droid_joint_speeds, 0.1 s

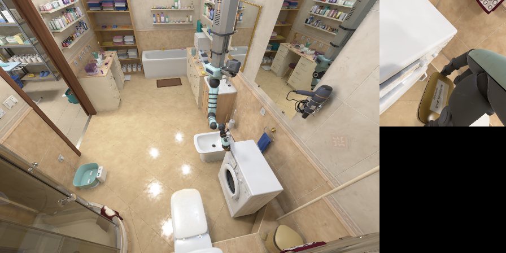R joints 37 23 97 -72 -73 49, 509 -209 106, 1 0 -100, 98 -18 1, 54, tips 15 0 124, 25 94 126, 5 45 63, -12 42 56, -28 40 51. Torso joints 339. Base. Camera 1025 -1040 1356, -56 40 -72, 56 83 2

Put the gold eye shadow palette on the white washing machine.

[-0.02, 0.04, -0.05, 0.10, 0.01, -0.09, 0.60, 0.000, 0.000, 0.000, 0.000, 0.000, 0.000, 0.000, 0.000, 0.000, 0.000, 0.000, 0.000, 0.000, 0.000, 0.000, 0.000, 0.055, 0.139, 0.26]
